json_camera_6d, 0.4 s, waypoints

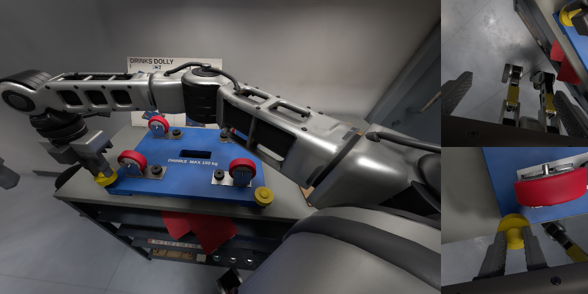R -312 65 387, 0 75 66, 100 6 -7, 22. L -326 62 164, 0 74 67, 83 -37 42, 110. Base. Head -34 42. Camera 1261, 0 -74 -67
{"right": {"position": [-0.312, 0.065, 0.387], "rotation": [0.095, -0.662, 0.744, 0.996, 0.061, -0.072], "gripper": 0.022}, "left": {"position": [-0.326, 0.062, 0.164], "rotation": [-0.559, -0.554, 0.617, 0.829, -0.374, 0.416], "gripper": 0.110}, "base": [0.000, 0.000, 0.000], "head": [-0.593, 0.731]}

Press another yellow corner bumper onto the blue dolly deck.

{"right": {"position": [-0.321, 0.066, 0.388], "rotation": [0.094, -0.663, 0.743, 0.996, 0.063, -0.070], "gripper": 0.000}, "left": {"position": [-0.326, 0.062, 0.164], "rotation": [-0.559, -0.554, 0.617, 0.829, -0.374, 0.416], "gripper": 0.110}, "base": [0.000, 0.000, 0.000], "head": [-0.593, 0.732]}
